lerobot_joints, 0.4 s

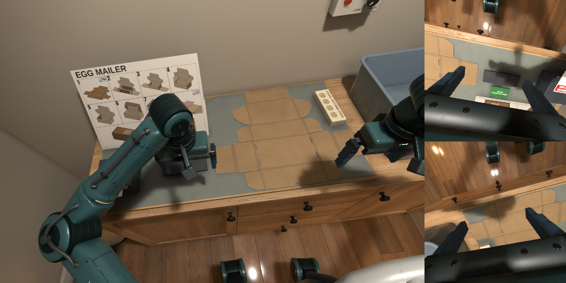R joints 97 45 -65 113 -72 115 -106, 375 -182 248, 0 0 -100, 0 100 0, 110. L joints 89 49 -63 107 97 -115 59, 422 231 212, 0 0 -100, 0 100 0, 110. Torso joints 290. Base. Camera 171 151 718, 53 3 -85, -7 -99 -8
{"right_j1.pos": 96.9, "right_j2.pos": 44.7, "right_j3.pos": -64.6, "right_j4.pos": 113.1, "right_j5.pos": -72.2, "right_j6.pos": 115.2, "right_j7.pos": -106.4, "right_grip.pos": 100, "left_j1.pos": 89.1, "left_j2.pos": 49.3, "left_j3.pos": -63.3, "left_j4.pos": 106.8, "left_j5.pos": 97.4, "left_j6.pos": -115.0, "left_j7.pos": 58.9, "left_grip.pos": 100, "t1.pos": 290.4, "forward.pos": 0.0, "left.pos": 0.0, "turn_left.pos": 0.0}

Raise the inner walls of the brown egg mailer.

{"right_j1.pos": 96.9, "right_j2.pos": 44.6, "right_j3.pos": -64.6, "right_j4.pos": 113.1, "right_j5.pos": -72.2, "right_j6.pos": 115.2, "right_j7.pos": -106.4, "right_grip.pos": 100, "left_j1.pos": 89.1, "left_j2.pos": 49.4, "left_j3.pos": -63.3, "left_j4.pos": 106.8, "left_j5.pos": 97.4, "left_j6.pos": -115.0, "left_j7.pos": 58.9, "left_grip.pos": 100, "t1.pos": 290.4, "forward.pos": 9.5, "left.pos": -22.2, "turn_left.pos": 1.0}
